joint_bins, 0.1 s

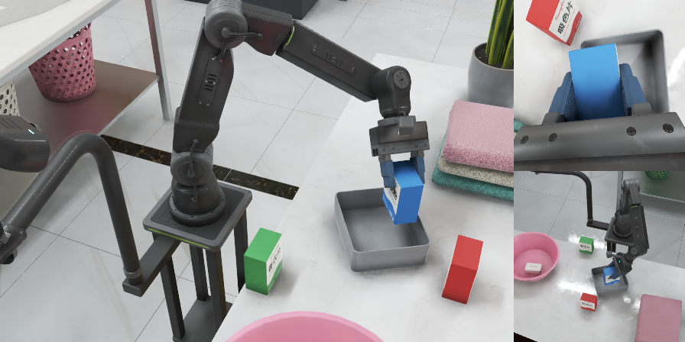R joints -26 11 112 -48 62 -71, 433 41 153, 35 -56 -75, -84 -53 0, 44. Camera 534 -820 886, -32 69 -65, 91 40 -3

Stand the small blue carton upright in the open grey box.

128 130 130 127 126 132 111
